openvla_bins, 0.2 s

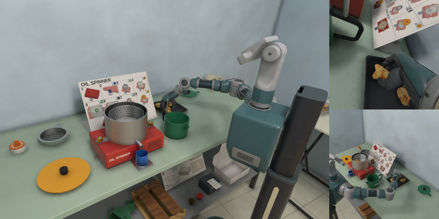R 20 6 1476, -6 88 47, -99 0 -11, 27, tips 15 23 125, 24 64 125, 6 65 125, -10 41 62, -22 39 56. Base. Camera 1488, 6 -88 -46

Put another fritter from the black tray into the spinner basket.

128 128 128 128 128 128 64 128 128 128 128 128 128 128 128 128 128 128 128 128 128 128 128 128 128
